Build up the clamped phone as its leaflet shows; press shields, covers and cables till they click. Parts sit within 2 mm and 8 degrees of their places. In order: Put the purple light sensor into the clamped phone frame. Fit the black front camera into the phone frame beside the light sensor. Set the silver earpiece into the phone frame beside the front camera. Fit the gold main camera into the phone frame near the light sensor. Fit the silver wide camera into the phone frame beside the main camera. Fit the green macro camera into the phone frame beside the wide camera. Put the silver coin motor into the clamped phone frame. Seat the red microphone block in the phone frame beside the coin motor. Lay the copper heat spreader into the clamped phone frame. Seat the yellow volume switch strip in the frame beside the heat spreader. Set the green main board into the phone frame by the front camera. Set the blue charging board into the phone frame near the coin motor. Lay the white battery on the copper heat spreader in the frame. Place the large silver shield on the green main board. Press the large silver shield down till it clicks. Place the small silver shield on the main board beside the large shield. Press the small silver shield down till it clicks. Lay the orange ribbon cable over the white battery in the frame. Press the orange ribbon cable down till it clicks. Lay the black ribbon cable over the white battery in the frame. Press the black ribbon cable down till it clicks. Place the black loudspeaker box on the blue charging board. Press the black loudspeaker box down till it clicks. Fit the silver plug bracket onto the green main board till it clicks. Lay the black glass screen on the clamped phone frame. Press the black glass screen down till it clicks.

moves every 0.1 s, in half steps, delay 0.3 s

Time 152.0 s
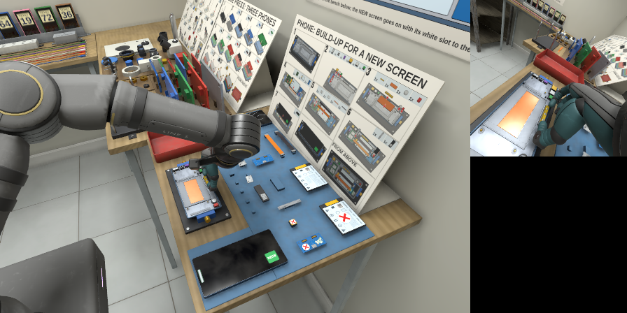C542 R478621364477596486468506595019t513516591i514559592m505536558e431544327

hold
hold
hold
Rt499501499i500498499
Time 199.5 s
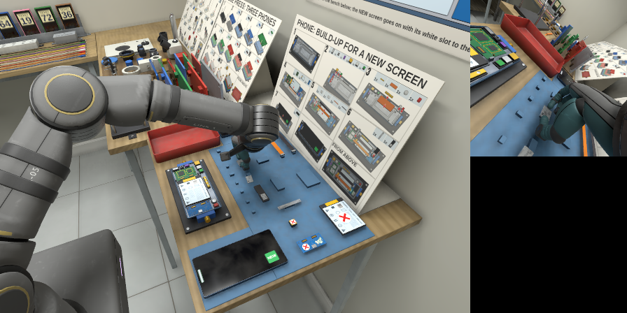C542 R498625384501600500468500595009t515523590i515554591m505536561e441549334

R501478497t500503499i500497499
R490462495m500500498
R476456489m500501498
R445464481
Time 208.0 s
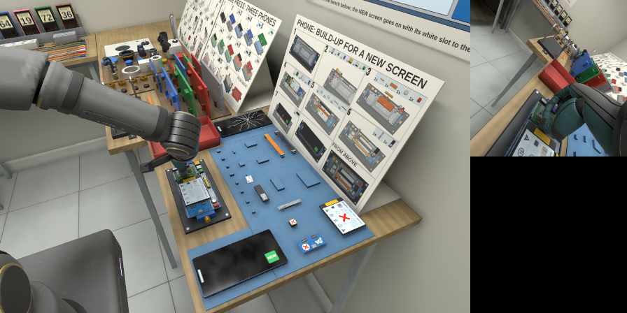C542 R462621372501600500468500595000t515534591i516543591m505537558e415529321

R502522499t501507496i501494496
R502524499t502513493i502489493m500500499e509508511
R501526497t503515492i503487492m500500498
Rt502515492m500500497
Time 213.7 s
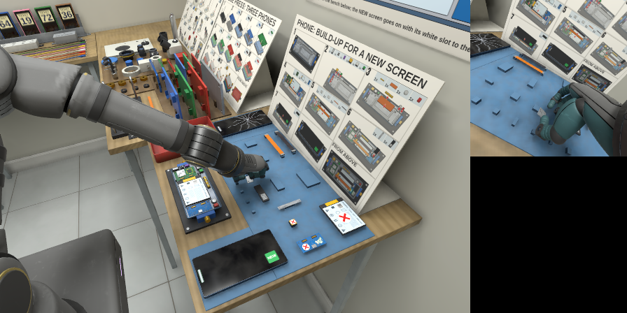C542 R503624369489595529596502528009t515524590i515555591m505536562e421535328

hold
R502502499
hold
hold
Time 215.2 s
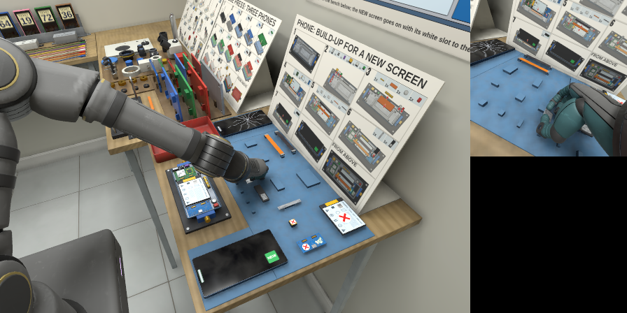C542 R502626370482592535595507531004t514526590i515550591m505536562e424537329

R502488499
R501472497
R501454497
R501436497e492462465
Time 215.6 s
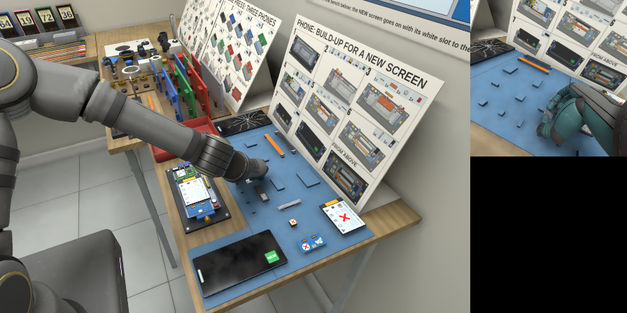C542 R502626370482592535595507531004t514526590i515550591m506537558e424536329

R502424499
R502418499
R502418499
R502420499
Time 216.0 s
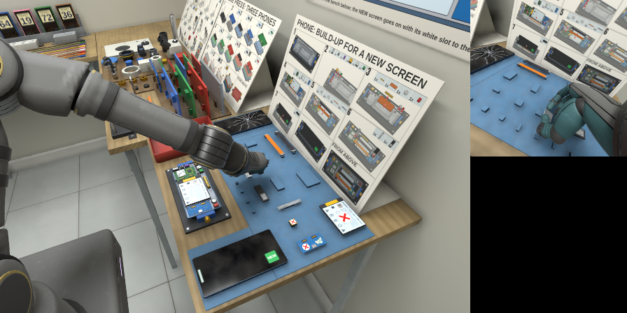C542 R502616370482592535595507531004t514526590i515550591m506537557e423531324

R501424497
R497438495
R491454494
R488474493
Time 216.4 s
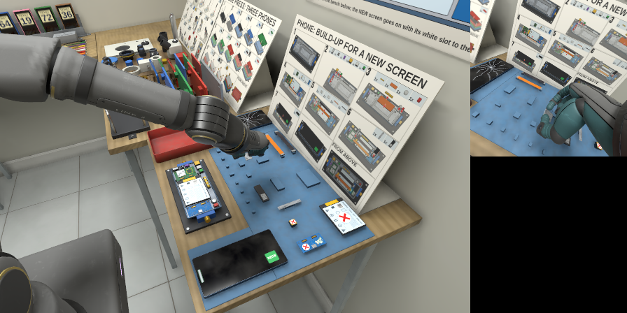C542 R502603370482592535595507531004t514526590i515550591m506537557e419527319

R488488493
hold
hold
hold
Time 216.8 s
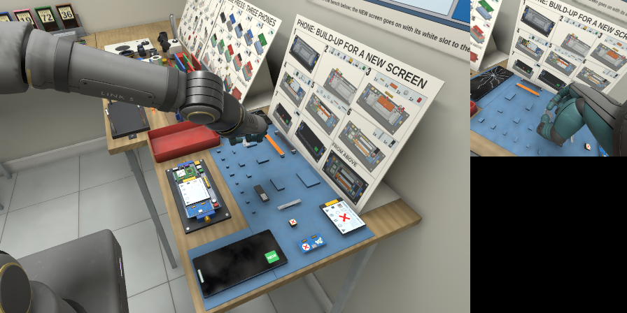C542 R500596369482592535595507531004t514526590i515550591m506537557e416525316

hold
R500498500
R495492503500498500500
R489482505
R480472510497496499500t500502499
R473462513496494498500i500497499m500500499e477494484
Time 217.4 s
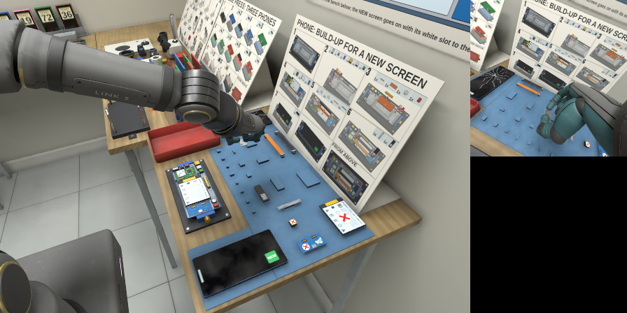C542 R500595369482592535595507531004t514526590i515550591m506537557e415525316

R465454516494492499500e473490477
R458444516494492499500t500503499e470486469
R449438514493492497500e465488465
R444432513492492495500e464486456
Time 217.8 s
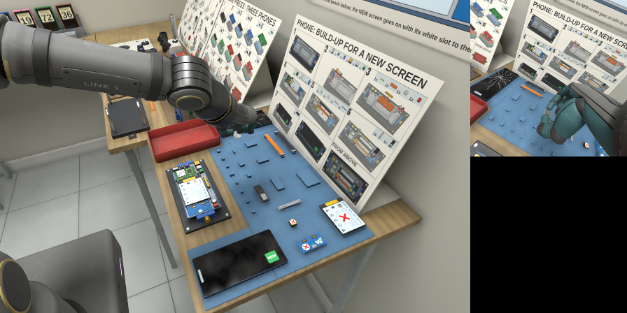C542 R495590371482593532594507534004t514526590i515550591m506537557e412524313

R439432509492492495500e471482447
R440434503492494495500e481476438
R446442497490494495500e495472429
R452452493490496495500e511470426
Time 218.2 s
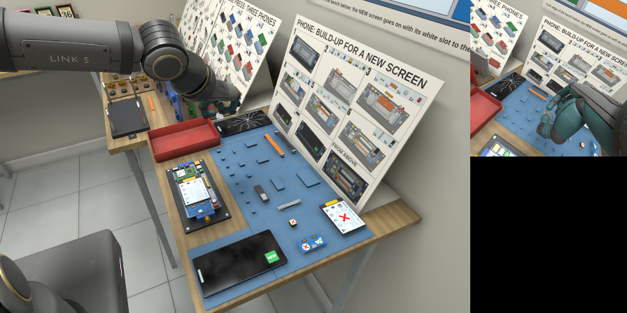C542 R485578374482595527592506538004t514526590i515550592m506537557e405521306

R462468489488498493500e529472427
R471484488490502495500e539474432
R479498490490502495500e548478442
R486508493490504495500e553482456
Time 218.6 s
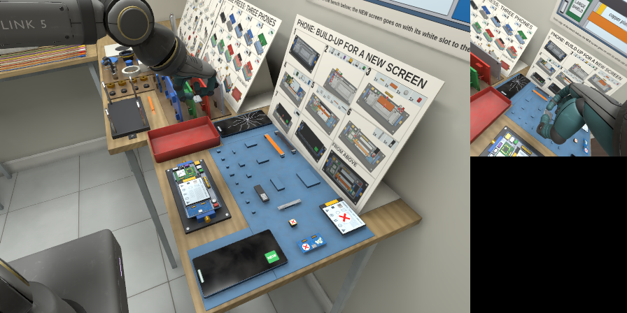C542 R475569373486597520591505540004t514526590i515550592m506537557e406516294

R491518494491504494500e553488468
R495524496491504494500e550492477
R496530498492504495500e545496488
R497534502492506495500e542498499
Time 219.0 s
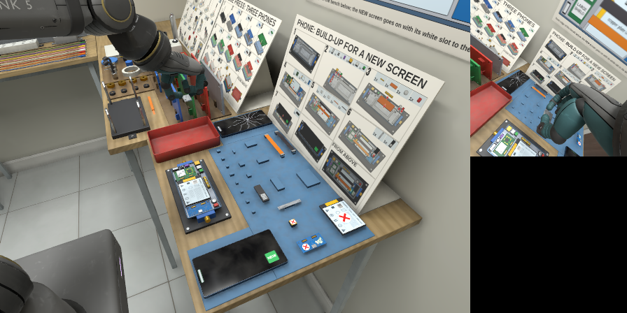C542 R473570371489598516592505538004t514526590i515550592m506537557e414513285

R498540504492506495500e538498507
R498544504492506495500e535500513
R499546506492504495500
R497548507492504495500
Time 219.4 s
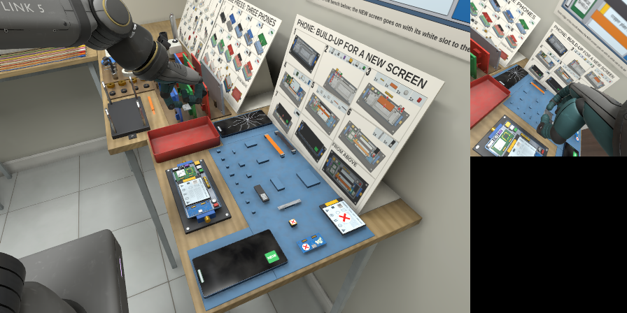C542 R472577372492599511594504534004t514526590i515550592m506537557e422512284

R499546510492504495500
R499546510492502495500e515506531
R500542512493502497500e510508534
R499538513493500497500e503508534
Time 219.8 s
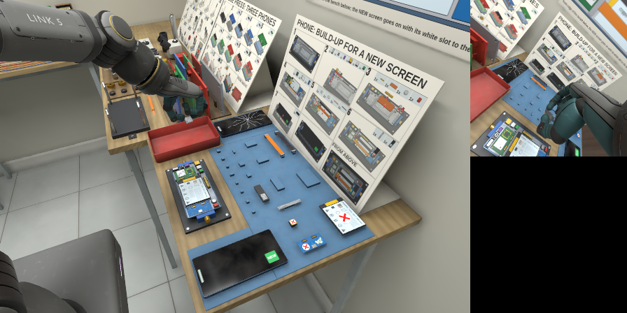C542 R472585372495600507595503532004t514526590i515550592m506537557e427513287

R499534513493500497500e502508532
R499528513493498497500e500506529
R498524511495498496500e499506524
R499516510496498498500e499506520
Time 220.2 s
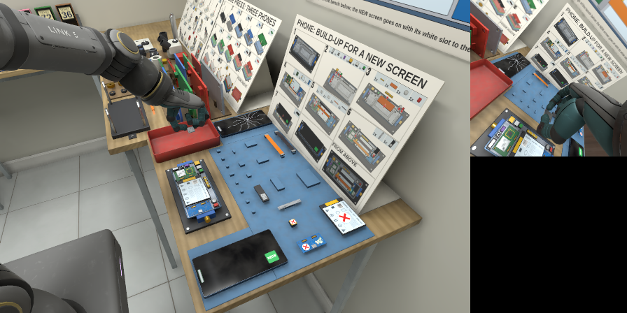C542 R472592375497600502595503531004t514526590i515550592m506537557e428514293

R500512507e498504516
hold
R501502502500498500500
hold
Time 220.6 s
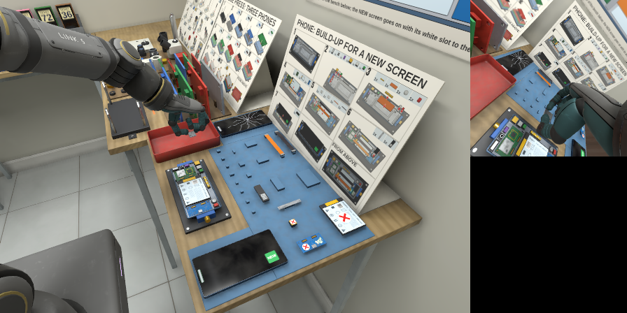C542 R472595377498600499595502532004t514526590i515550592m506537557e428515297

hold
R502500499
R501506497
R497520495
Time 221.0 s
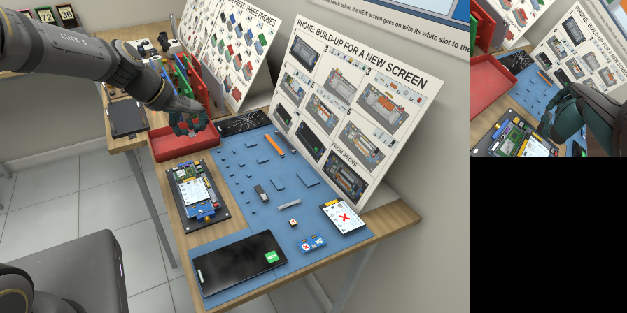C542 R472596377498600499594502533004t514526590i515550592m506537557e428515298

R488548493
R479576490
R475596487499500498500
R474598486
R481576489
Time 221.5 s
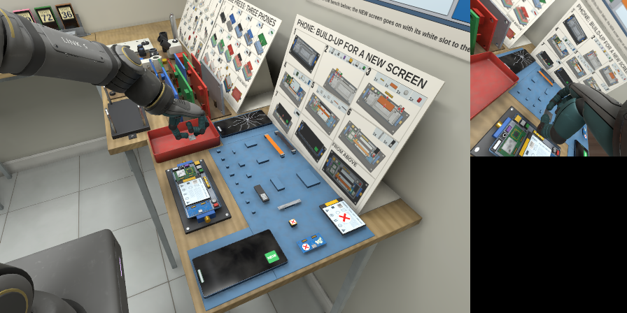C542 R470601376498600499594502533004t514526590i515550592m506537557e428516300

R487548492
R495522496
hold
hold
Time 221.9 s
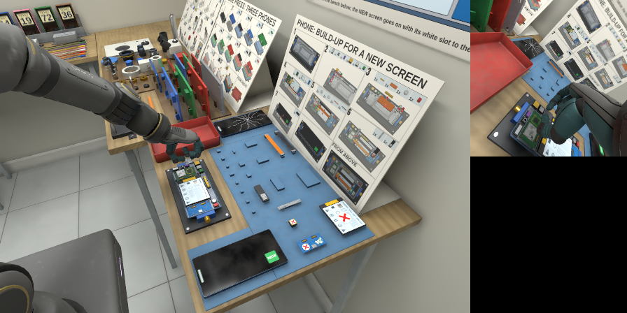C542 R466616375499600499594501533004t514526590i515550592m506537557e428518306

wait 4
R502504499500502500500
R502508499
R503514501
R503516501500502500500
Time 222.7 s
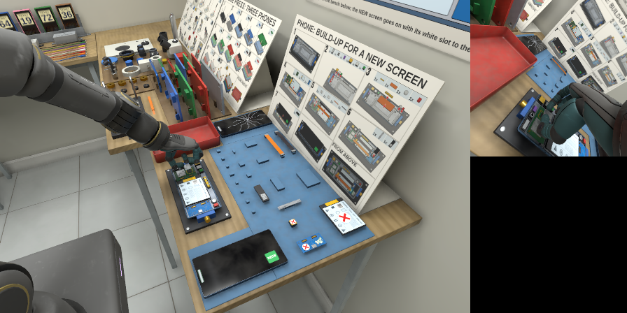C542 R465618374499600499594501533004t514526590i515550592m506537557e428519307

R502514499
hold
hold
hold
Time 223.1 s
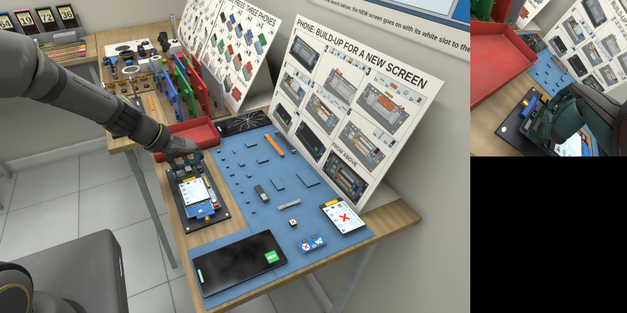C542 R466621375499600499595501532004t514526590i515550592m506537557e428520309

hold
R500500500
hold
hold
hold
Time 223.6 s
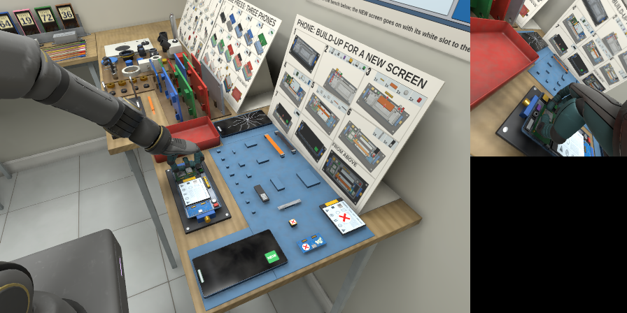C542 R466621374499600499595501531004t514527590i515551592m506537557e428520309

hold
R501498497
R501496497500502500500
R502496499500504500500
R500496500500510500500
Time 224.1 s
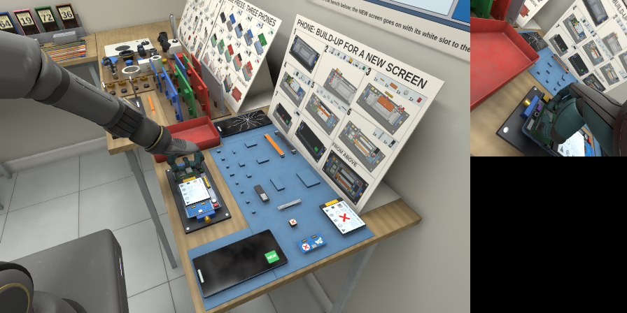C542 R466621375499600499595501531004t514527590i515551592m506537557e428520309

R501498502500514500500t501502500i501496498m500501499
R501500502500514500500
hold
R500502500
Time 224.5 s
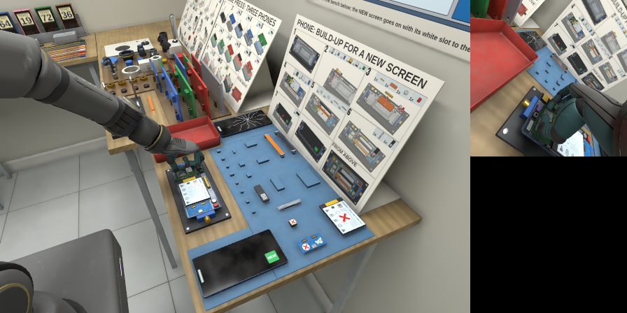C542 R466621375499600498596501527004t514527590i515551592m506537556e428520310

hold
hold
hold
hold
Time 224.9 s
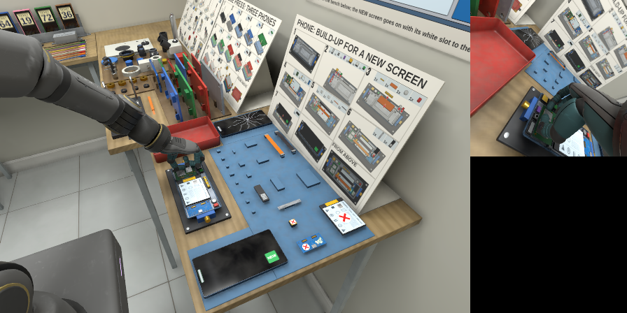C542 R466621375499600498597501523004t515527591i515551592m506537556e428521310

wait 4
Rt500501500i500498499
Rt501500500i500499500
Rt500499500i500501500
R502500499t500498500i500502500
Rt500497500i500503500
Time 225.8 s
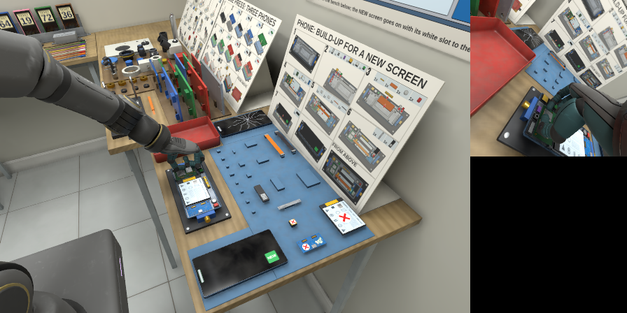C542 R466621375499600499597501523005t515527591i515551592m506537556e428521311

Ri500503500m500500501
hold
Ri500502500
hold
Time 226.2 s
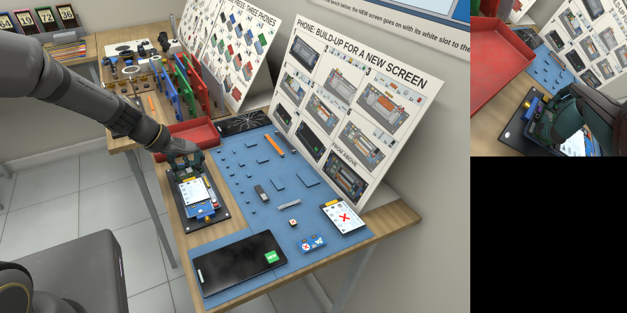C542 R466621375499600499597501523008t515524591i515553592m506537556e428521311

R501496497i500502500
R503490493i499502500
R507480486i499501500
R510476482502500499500m500499503
R511478483i500499500m500499504
R508486487m500499504
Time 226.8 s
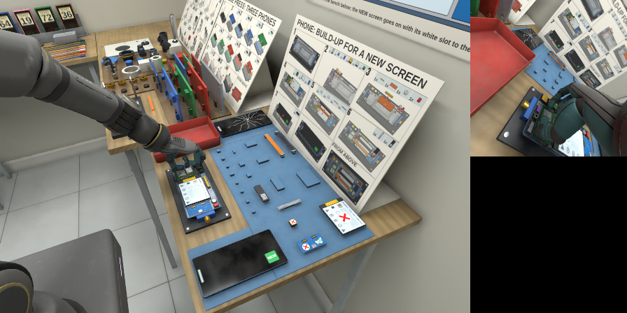C542 R466620374499600499597501523010t515524591i514556592m506538557e428520309

Rm500500503
hold
R502498499
Rm500500501
